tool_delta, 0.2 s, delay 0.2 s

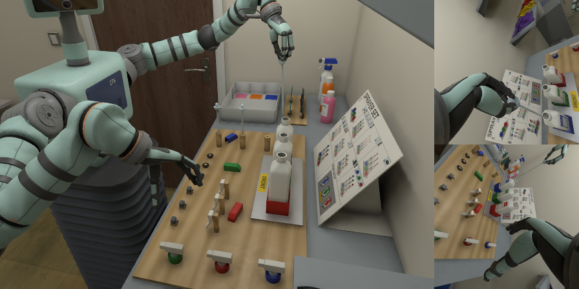R -100 377 440, 22 94 -26, 76 1 65, 81, tips 13 -10 103, 20 89 104, 6 90 105. L 183 230 866, 11 99 -4, -51 9 86, 5, tips 12 -29 104, 20 -47 105, 5 -46 105. Base. Camera 647, -3 52 85, 100 5 0

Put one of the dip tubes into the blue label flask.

R500500500t500500500i500500500 L500500515506500500495t501493498i499504498m500502499 B500500500
